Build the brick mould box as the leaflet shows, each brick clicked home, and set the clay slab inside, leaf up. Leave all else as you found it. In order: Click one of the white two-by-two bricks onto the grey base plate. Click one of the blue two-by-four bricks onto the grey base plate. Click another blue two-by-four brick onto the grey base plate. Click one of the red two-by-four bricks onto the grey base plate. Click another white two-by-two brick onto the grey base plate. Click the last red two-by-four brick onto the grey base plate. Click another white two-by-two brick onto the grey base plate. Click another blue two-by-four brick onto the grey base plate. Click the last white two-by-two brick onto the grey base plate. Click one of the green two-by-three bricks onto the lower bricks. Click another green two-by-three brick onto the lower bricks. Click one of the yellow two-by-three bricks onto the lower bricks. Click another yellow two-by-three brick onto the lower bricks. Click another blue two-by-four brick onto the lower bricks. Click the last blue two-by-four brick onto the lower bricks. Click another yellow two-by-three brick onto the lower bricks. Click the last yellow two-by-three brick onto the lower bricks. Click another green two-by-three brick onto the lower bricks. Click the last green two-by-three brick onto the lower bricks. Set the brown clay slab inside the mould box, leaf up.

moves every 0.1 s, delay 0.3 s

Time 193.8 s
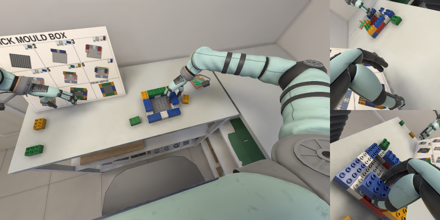C561 R513623335502600495404500471026t513520604i520558605m506559605e597564312 L397616317500600500405500470063t513498604i520423605m506423605e370560241 E485553

Rt505529488
hold
hold
R500498499
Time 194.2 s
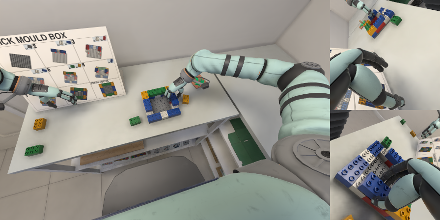C561 R514625335502600496404501471026t513520604i520558605m506559605e597565311 L397616317500600500405500470063t513498604i520423605m506423605e369559242 E485553

R499498499
hold
hold
hold
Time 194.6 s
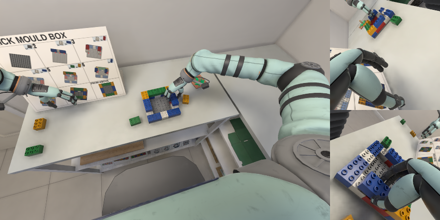C561 R513624335502600496404501471025t514521604i520559605m506559605e597565311 L397616317500600500405500470063t513498604i520423605m506423605e370560241 E485553

R499499503500498501500t502529489
R497499506500496502500
R498500504
hold
hold
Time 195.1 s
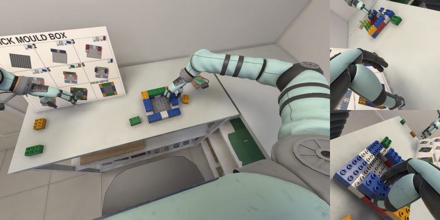C561 R513625335501600496405500470025t514521604i520558605m506559605e596565312 L397616317500600500405500470063t513498604i520423605m506423605e370560242 E485553

R501500499
hold
R500500499
R500501499
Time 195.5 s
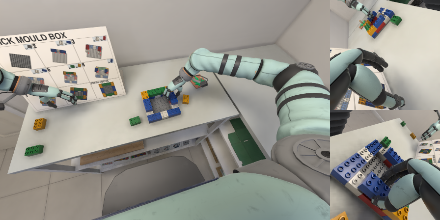C561 R512625337500600496405499468025t513520604i520558605m506559605e595566312 L397616317500600500405500470063t513498604i520423605m506423605e370559241 E485553

R500502499
R501504499
R501507499
R500511499
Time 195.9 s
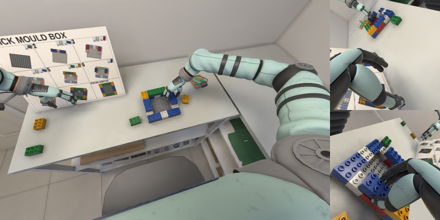C561 R512626337500600496405499468025t513520604i520558605m506559605e595567312 L397616317500600500405500470063t513498604i520423605m506423605e370560242 E485553

R501515499
R501513499
hold
hold
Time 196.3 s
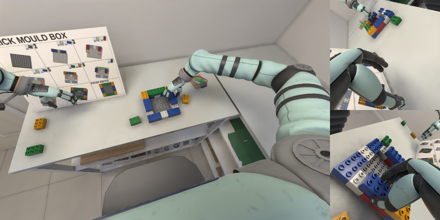C561 R512626337500600497405499468025t513520604i520558605m506558604e594568313 L397616318500600500405500470063t513498604i520423605m506423605e370560242 E485553

R501503499t501516496i499492498m499494498
R501498499t500501500i500500501m500499500
R501498499t500499500i500501500m500501500
R501498499t500499500i500501500m500501500
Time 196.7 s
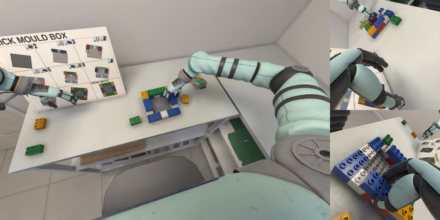C561 R512628337500600496405499468025t513520604i520558605m506558604e594569313 L397616318500600500405500470063t513498604i520423605m506423605e370560243 E485553

R501496499t500498500i500502500m500502500
R501493499t500498500i500502500m500502500
R501487498t500491500i500509500m500509501
R502481499500501500500m500509501
